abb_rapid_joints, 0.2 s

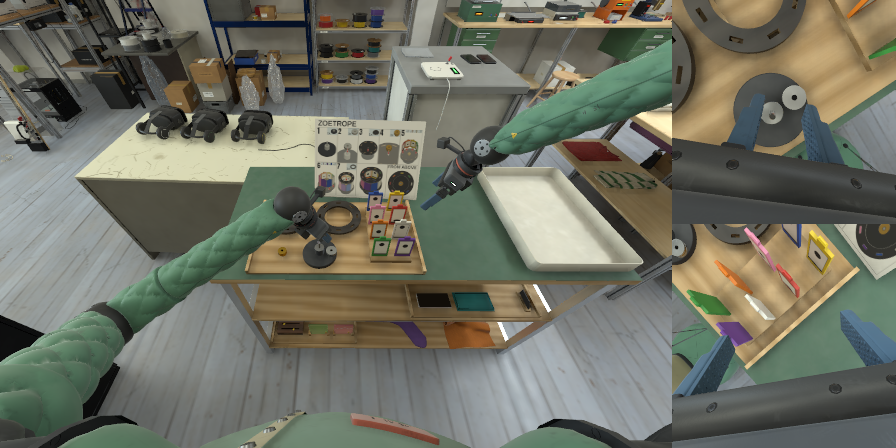R joints -50 139 19 114 -57 18 -27, 729 -282 221, 21 37 -90, 87 -50 0, 110. L joints 33 34 -50 121 -138 86 17, 656 45 115, 30 -30 -91, -70 -71 0, 40. Torso joints 886. Base. Head 0 48. Camera 143 -2 743, 66 1 -75, 1 -100 0
T_ROB_R: MoveAbsJ [-50.2,139.2,19.1,114.5,-57.0,18.3,-27.3], vmax, fine, tool0;
T_ROB_R: g_MoveTo 110.0;
T_ROB_L: MoveAbsJ [32.7,33.7,-50.2,121.1,-138.4,86.5,16.8], vmax, fine, tool0;
T_ROB_L: g_MoveTo 39.9;
Set_torso [886.3];
Set_base [0.0,0.0,0.0];
Set_head [0.4,47.9];

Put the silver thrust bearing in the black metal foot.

T_ROB_R: MoveAbsJ [-50.2,139.1,19.1,114.5,-57.0,18.4,-27.4], vmax, fine, tool0;
T_ROB_L: MoveAbsJ [34.3,34.6,-51.9,119.2,-132.6,83.4,5.8], vmax, fine, tool0;
T_ROB_L: g_MoveTo 52.2;
